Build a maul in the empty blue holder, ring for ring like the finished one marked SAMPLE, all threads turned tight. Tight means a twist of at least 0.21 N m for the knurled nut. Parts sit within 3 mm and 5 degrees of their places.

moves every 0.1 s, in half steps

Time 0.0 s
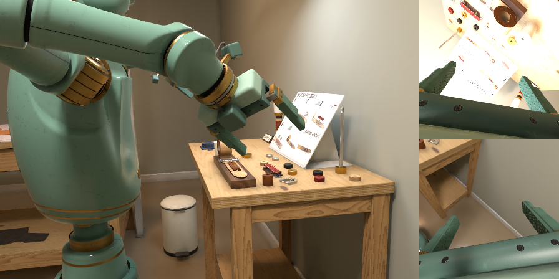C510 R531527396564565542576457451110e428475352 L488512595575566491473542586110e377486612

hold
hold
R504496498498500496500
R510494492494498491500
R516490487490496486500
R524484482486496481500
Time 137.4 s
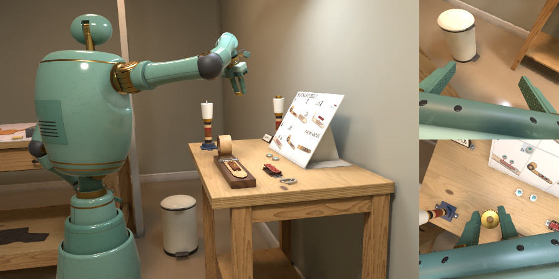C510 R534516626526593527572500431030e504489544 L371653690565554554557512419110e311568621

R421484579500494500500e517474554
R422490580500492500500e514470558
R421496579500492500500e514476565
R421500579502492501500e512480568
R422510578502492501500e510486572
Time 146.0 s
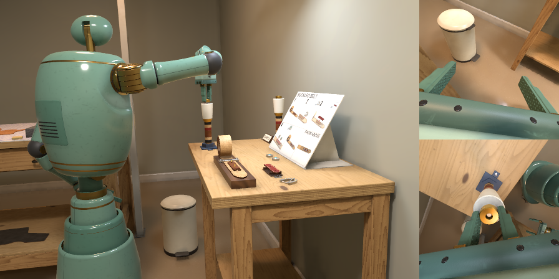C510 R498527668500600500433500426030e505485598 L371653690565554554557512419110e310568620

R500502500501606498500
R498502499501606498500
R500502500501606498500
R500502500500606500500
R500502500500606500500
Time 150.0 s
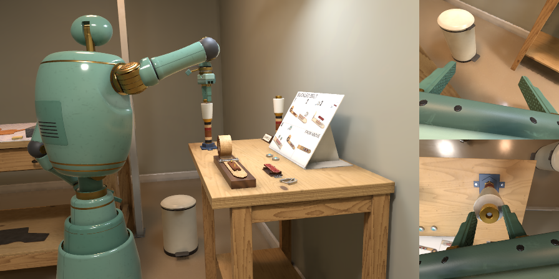C510 R498527668500600500452500588044e502471596 L371653690565554554557512419110e310568620

R498500499499478502500
R500500500500560500500
R499500497501602498500
R498500499501610498500
R500500500500610500500
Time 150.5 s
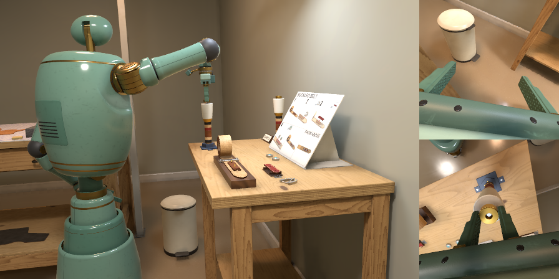C510 R498527668500600500510500599031e502472596 L371652690565554554557512419110e310568620

R500500500500610500500
R500500500500610500500
R501500498501610498500
R500500500501610498500
R498500499501608498500
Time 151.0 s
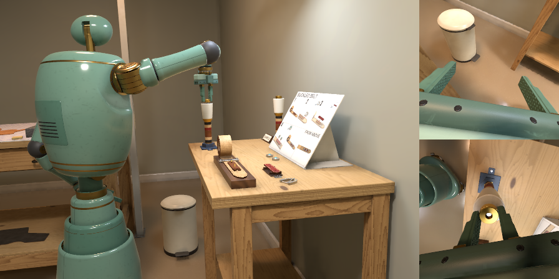C510 R498527668500600500584500554031e503475597 L371652690565554554557512419110e310568620

R500500500501608498500
R500500500501610498500
R500500500501610498500
R500500500501610498500e506518499
R500500500501610498500
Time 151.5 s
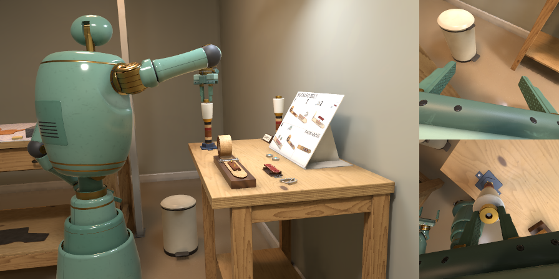C510 R498527668499600500587500451030e504478597 L371653690565554554557512419110e310568620

R502500501501610498500
R500500500501610498500
R500502500499610497500
R500502500498610499500
R501500498500610500500
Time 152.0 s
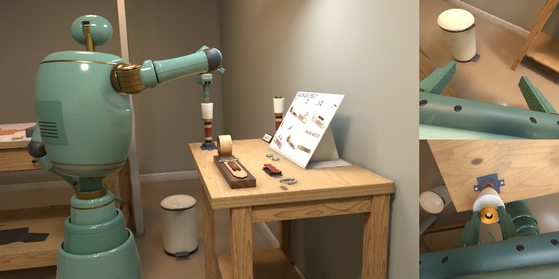C510 R498527669500600500507500400030e505482597 L371653690565554554557512419110e310568620

R501502498500610500500
R499502497500610500500
R498502499500610500500
R500502500500610500500
R500502500500610500500
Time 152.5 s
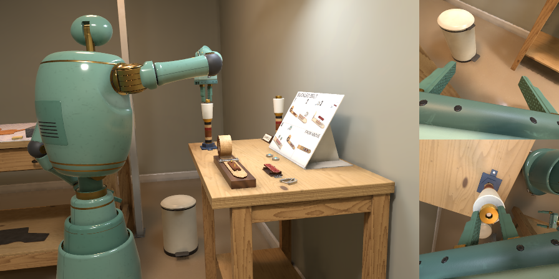C510 R498527668500600500426500432030e505486598 L371653690565554554557512419110e310568620

R500502500500610500500
R500502500498608499500
R500502500498608499500
R498502499501610498500
R498502499501604498500e500528507
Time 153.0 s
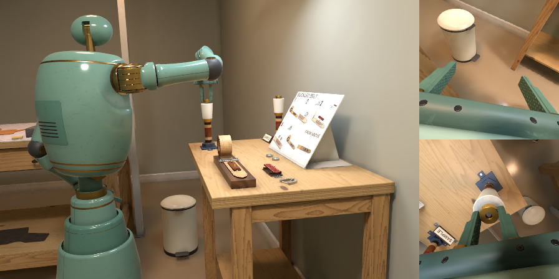C510 R498527668500600500406500533030e506490599 L371653690565554554557512419110e310568620

R500502500500566500500
R500502500500526500500
hold
hold
R500502500500454500514
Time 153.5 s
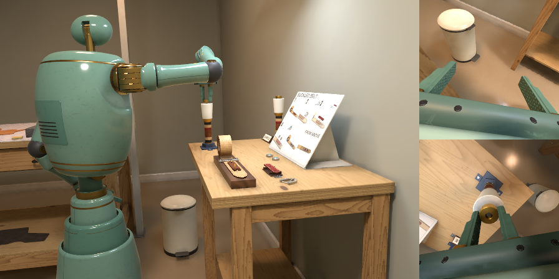C510 R498527668500600500413500550030e505493600 L371653690565554554557512419110e310568620

R500502500500410500500
R500502500500390500500
R498498499500388500500
R498496499500388500500
R500496500500390500500
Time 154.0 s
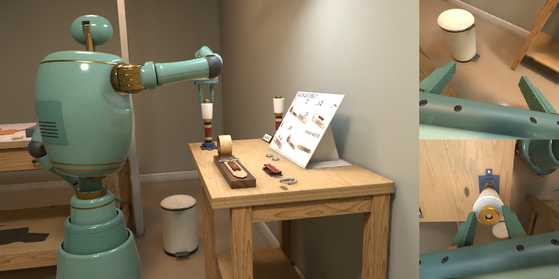C510 R498527668500600500410500455044e505488598 L371652690565554554557512419110e310568620

R500498500500392500500
R500500500500392500500
R499498497500390500500
R499498497500390500500
R500498500500390500500
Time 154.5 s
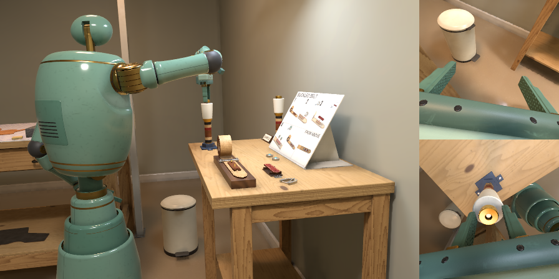C510 R498527668500600500488500401044e505484597 L371652690565554554557512419110e310568620

R500500500500390500500
R500500500499390502500
R500498500499390502500
R500498500500392500500
R500498500500392500500
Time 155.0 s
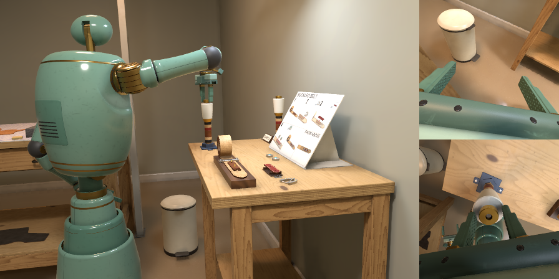C510 R498527668500600500576500435044e504480597 L371653690565554554557512419110e310568620

R498498499500390500500
R500498500500390500500
R500500500500390500500
R500500500500390500500
R498498499499390502500
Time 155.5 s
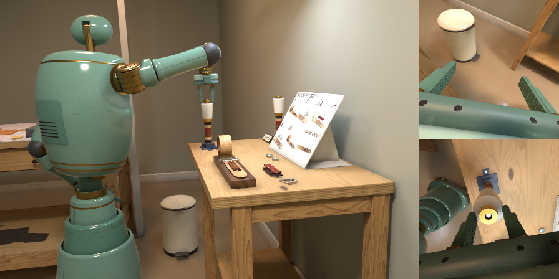C510 R498527669501600500596499529044e504476597 L371653690565554554557512419110e310568620

R498498499499390502500
R500498500500390500500
R501500498500392500500
R501500498499392502500
R500498500499390502500
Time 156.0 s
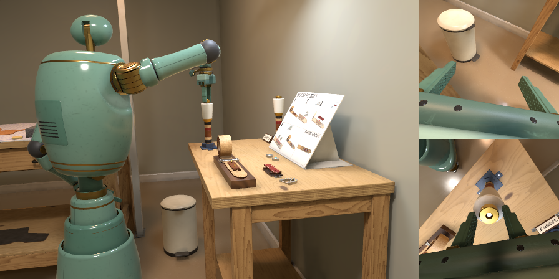C510 R498527668500600500529500596044e503474597 L371653690565554554557512419110e310568620

R500498500500390500500
R498498499500390500500
R498498499499390502500
R500498500500404500475
R500500500500478500500
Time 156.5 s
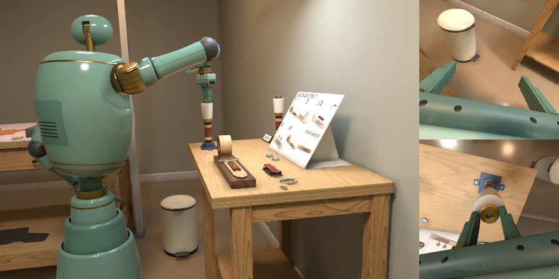C510 R498527668500600500443500582030e502471596 L371653690565554554557512419110e310568620

R500500500500560500500
R500500500500602500500
R498500499500610500500
R501500498500610500500
R501500498501610498500
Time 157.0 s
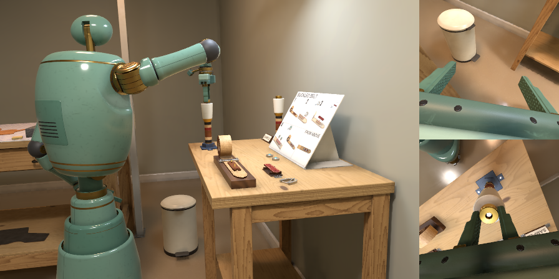C510 R498527668500600500529501596030e503473597 L371653690565554554557512419110e310568620

R500500500501610498500
R500500500501610498500
R500500500501610498500
R500500500501610498500
R500500500501610498500
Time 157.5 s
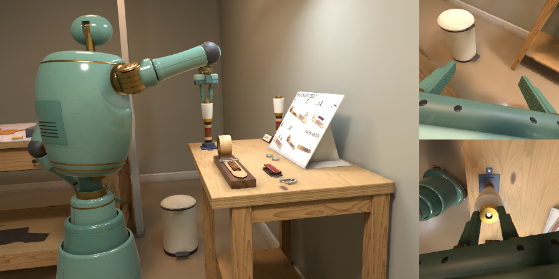C510 R498527668499600499596501528030e503476597 L371652690565554554557512419110e310568620

R500500500501610498500
R500500500501610498500
R500502500501610498500
R500502500499610497500
R500502500499610497500
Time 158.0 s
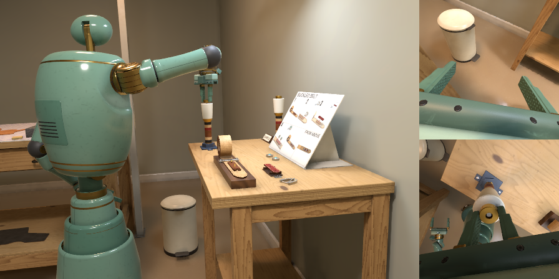C510 R498527668499600500582501443030e504479597 L371652690565554554557512419110e310568620

R500502500499610497500
R501502498499610497500
R501502498500610500500
R501502498500610500500
R500502500500610500500
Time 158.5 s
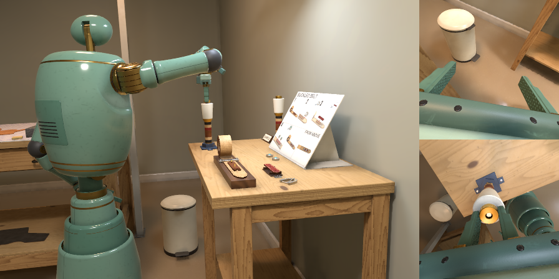C510 R498527668500600501487500401030e505482597 L371653690565554554557512419110e310568620

R500502500500610500500
R500502500498610499500e502526504
R500502500498610499500
R500502500500610500500
R498502499500610500500
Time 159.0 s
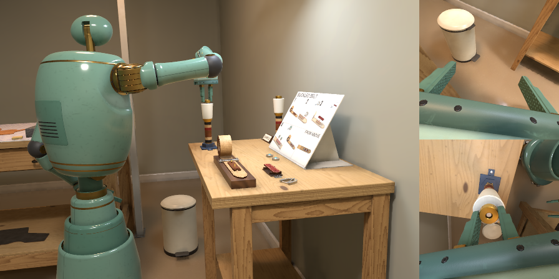C510 R498527669500600500414500448030e505488598 L371653690565554554557512419110e310568620

R498502499500608500500
R500502500500608500500
R500502500500610500500
R498502499498604499500
R498502499498566499500
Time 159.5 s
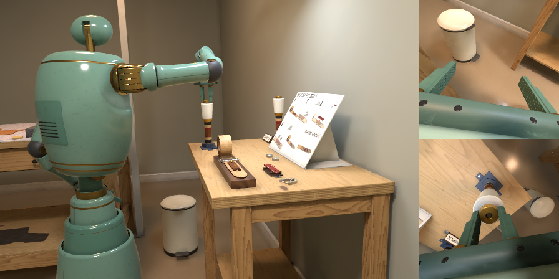C510 R498527669500600500412500547030e505492600 L371653690565554554557512419110e310568620

hold
R501502498500504500500
hold
hold
R498502499500454500514
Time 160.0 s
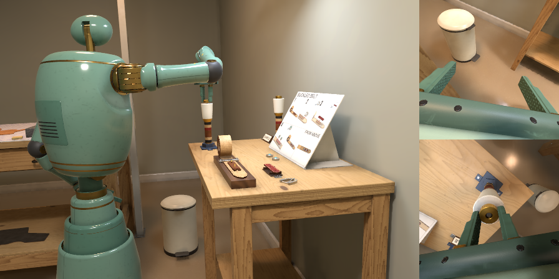C510 R498527668499600500413499550030e506493600 L371653690565554554557512419110e310568620

R498502499500410500500
R500502500500390500500
R500498500500390500500
R498498499500390500500
R498498499500390500500
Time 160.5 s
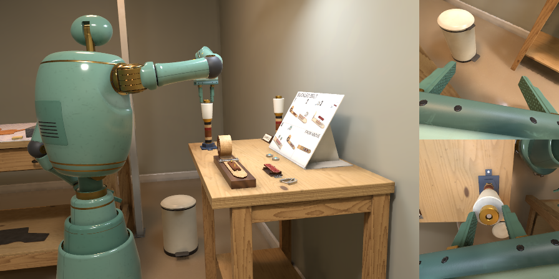C510 R498528668500600500406500465044e505488598 L371652690565554554557512419110e310568620

R500498500500390500500
R500498500500390500500
R500498500500390500500
R501498498500392500500
R501498498500392500500
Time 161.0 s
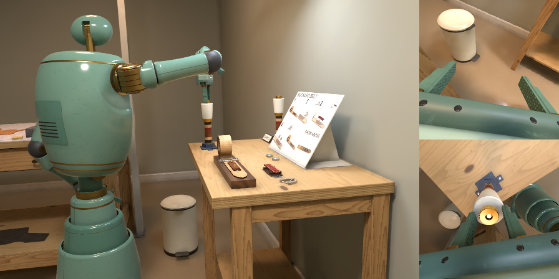C510 R498527668500600500487500401044e505484598 L371653690565554554557512419110e310568620

R500498500500390500500
R498500499499390502500
R500498500499390502500
R500498500502390501500
R500498500502390501500
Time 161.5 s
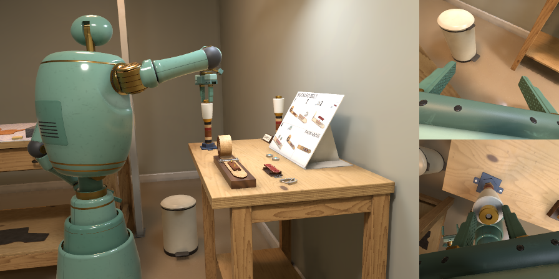C510 R498527669500600500570500428044e504480597 L371653690565554554557512419110e310568620

R498500499500392500500
R500498500500392500500
R500498500500390500500
R500498500500390500500
R500500500500390500500
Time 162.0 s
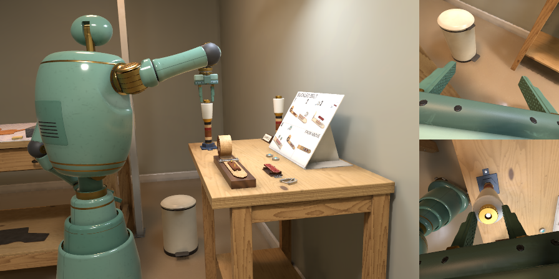C510 R498527669500600500596500528044e504476597 L371652690565554554557512419110e310568620

R498500499499390502500
R498498499500390500500
R500498500500390500500
R501500498500392500500
R500500500499392502500
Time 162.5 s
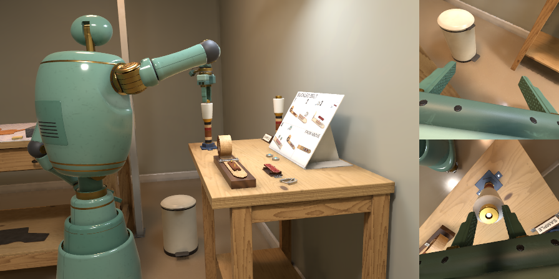C510 R498528668500600500529500596044e503474596 L371653690565554554557512419110e310568620

R500498500499390502500
R500498500500390500500
R498498499500390500500
R499498497500404500475
R501500498500478500500
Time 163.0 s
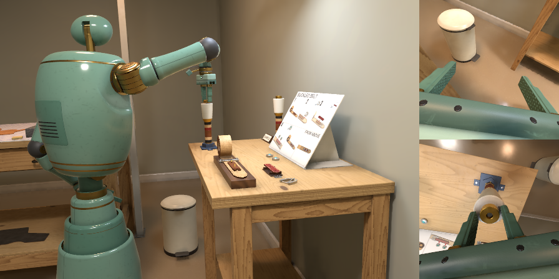C510 R498527668500600500446500584040e502472596 L371652690565554554557512419110e310568620

R500500500500560500500
R500500500500602500500
R500500500500610500500
R500500500501610498500
R500500500501610498500
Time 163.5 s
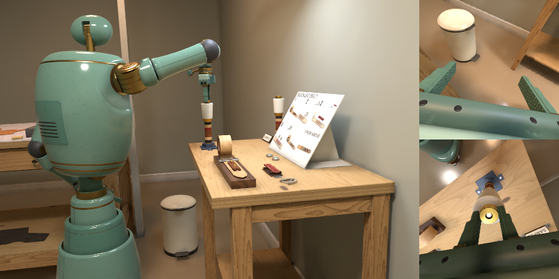C510 R498527668500600500529500596030e503473597 L371653690565554554557512419110e310568620

R500500500501610498500
R500500500501610498500
R500500500501610498500
R501500498501610498500
R500500500501610498500
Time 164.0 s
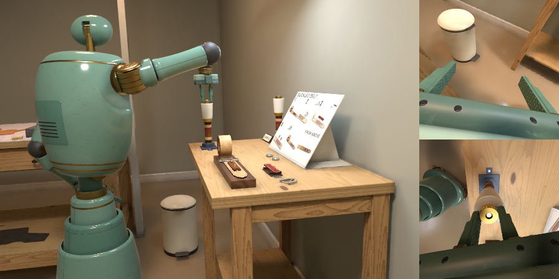C510 R498527668499600500596501528030e503476597 L371653690565554554557512419110e310568620

R500500500501610498500
R500500500501610498500
R500500500501610498500
R500502500501610498500
R500502500499610497500
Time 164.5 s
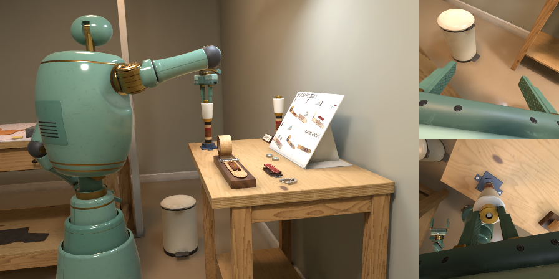C510 R498527668500600500576500435030e504479597 L371652690565554554557512419110e310568620

R501502498498610499500
R501502498500610500500
R501502498500610500500
R500502500498610499500
R500502500498610499500
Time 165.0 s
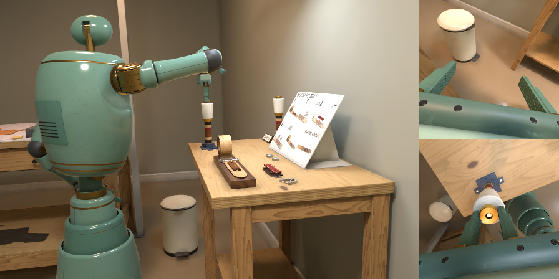C510 R498527669500600500487500401030e505482597 L371653690565554554557512419110e310568620

R500502500500610500500e503526502
R499502497500610500500
R499502497500610500500
R500502500500608500500
R500502500500610500500
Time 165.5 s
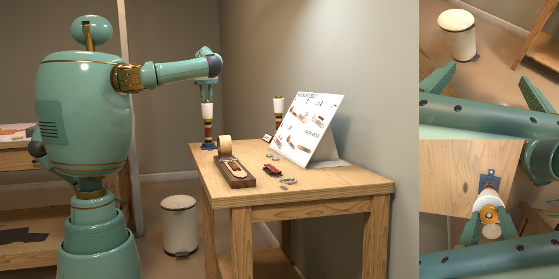C510 R498527668500600500415500448030e506488598 L371653690565554554557512419110e310568620

R500502500500610500500
R500502500500610500500
R500502500498610499500
R498502499499602497500
R498502499501566498500
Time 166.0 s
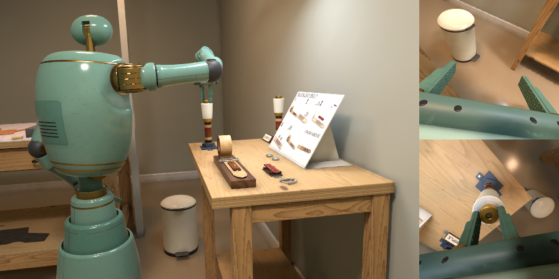C510 R498527668500600500409500541030e506492599 L371653690565554554557512419110e310568620

R500502500500526500500
hold
R498502499
R498502499500492500514
R499502497500454500500
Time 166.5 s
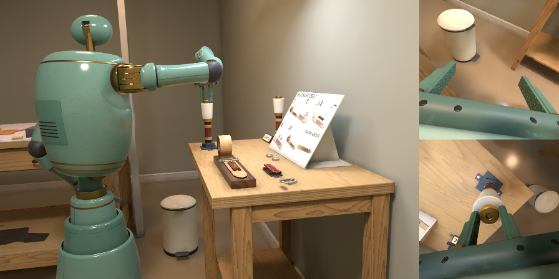C510 R498527668500600500414500551034e506493600 L371653690565554554557512419110e310568620

R500502500500414500500
R500498500500394500500
R498498499499390502500
R498498499499390502500
R500498500500390500500
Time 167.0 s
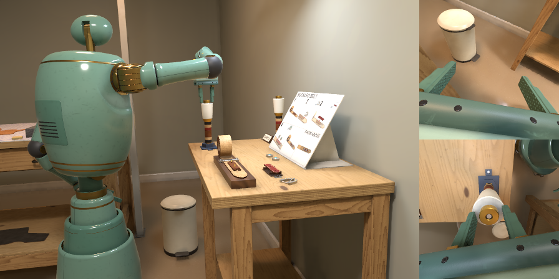C510 R498528668500600500410500456044e505488598 L371653690565554554557512419110e310568620

R500498500500390500500
R500498500500390500500
R500498500500390500500
R500500500500390500500
R499498497500392500500
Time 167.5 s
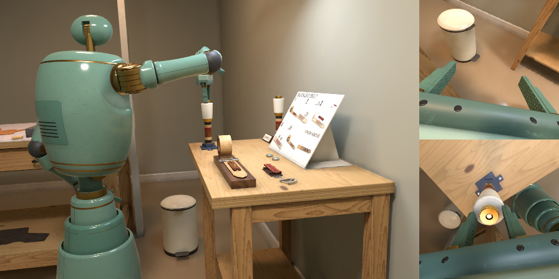C510 R498528669500600500488500401044e505484598 L371653690565554554557512419110e310568620

R501498498500392500500
R500498500500390500500
R500498500499390502500
R500498500499390502500
R500500500500390500500
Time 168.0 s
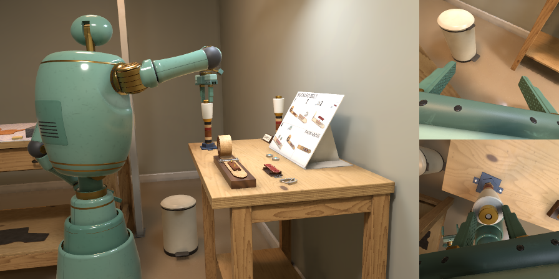C510 R498528668500600500570500428044e504480597 L371653690565554554557512419110e310568620

R498500499500390500500
R498498499500390500500
R500498500500390500500
R500500500499392502500
R500498500499392502500
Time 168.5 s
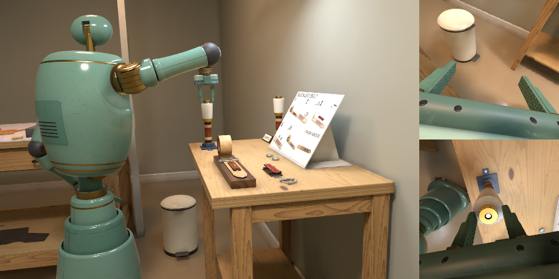C510 R498528668500600500598500519044e504476597 L371653690565554554557512419110e310568620

R498498499499390502500
R500498500500390500500
R500500500500390500500
R500500500500390500500
R501498498499390502500
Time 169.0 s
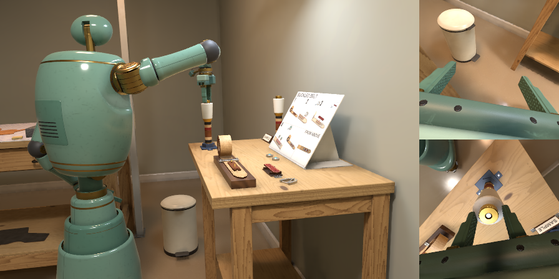C510 R498528669500600500538500593044e503474597 L371653690565554554557512419110e310568620

R499498497499390502500
R498498499500392500500
R500500500500392500500
R500498500500404500475
R500500500500478500500
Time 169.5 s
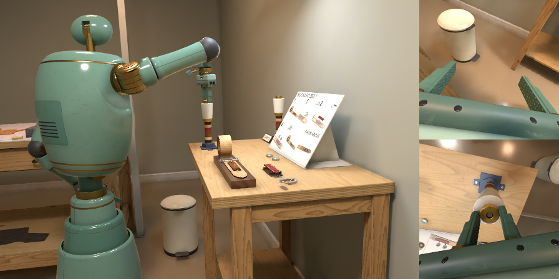C510 R498528668500600500443500582031e502472596 L371653690565554554557512419110e310568620

R498498499500560500500
R498500499500604500500
R500500500500614500500
R500500500500614500500
R498500499502612501500
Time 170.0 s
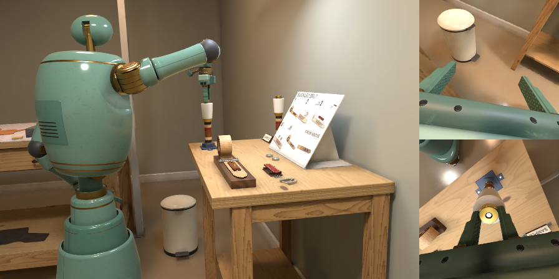C510 R498528668500600499532500595030e503473597 L371653690565554554557512419110e310568620

R498500499503612499500
R500500500501612498500
R500500500501612498500
R500500500501612498500
R500500500501612498500
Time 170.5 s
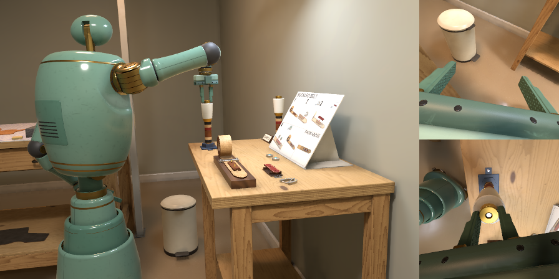C510 R498528668500600500597500524030e504476597 L371653690565554554557512419110e310568620

R500500500501612498500
R500500500501614498500
R502500501501614498500
R502500501501612498500
R500500500501612498500
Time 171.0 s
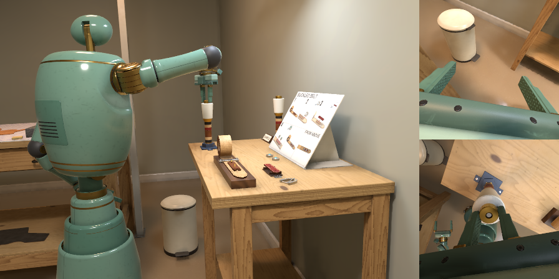C510 R498528668500600500571500430030e504479597 L371653690565554554557512419110e310568620

R500500500501612498500e504524501
R500500500500612500500
R500500500500612500500
R498500499500612500500
R498500499500612500500
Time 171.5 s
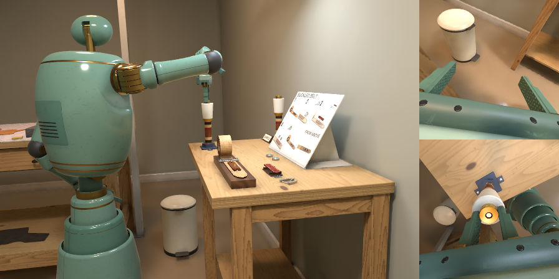C510 R498528668500600500478500402030e505484598 L371653690565554554557512419110e310568620

R500500500500612500500
R500502500500612500500
R500502500500610500500
R498502499501600498500
R498500499501584498500
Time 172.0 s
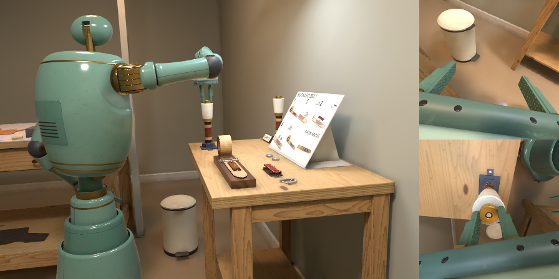C510 R498528668500600500408500461030e506488598 L371653690565554554557512419110e310568620

R501500498500568500500
R501500498500554500500
R500500500500548500500
R498500499500544500500
R500500500500528500500
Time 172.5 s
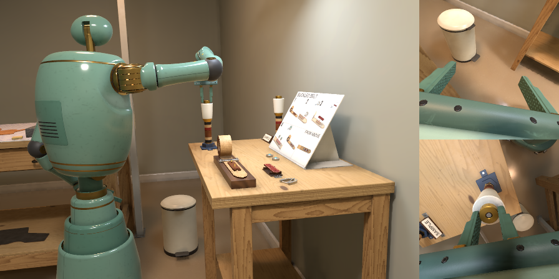C510 R498528668500600500400500504030e506491599 L371653690565554554557512419110e310568620

hold
R498500499500502500500
hold
hold
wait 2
R501500498500462500514
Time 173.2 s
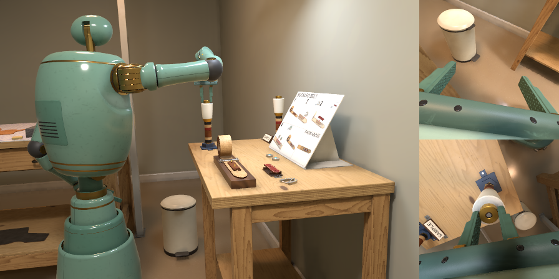C510 R498528668500600500400500508030e506491599 L371653690565554554557512419110e310568620

R501500498500424500500
R500500500500404500500
R500498500500404500500
R500498500500404500500
R500498500500404500500
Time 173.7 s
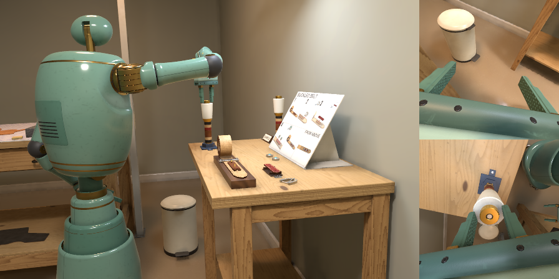C510 R498528668500600500418500442044e505487598 L371653690565554554557512419110e310568620

R500500500500404500500
R500500500500410500500
R498498499500442500500
R498498499500478500500
hold
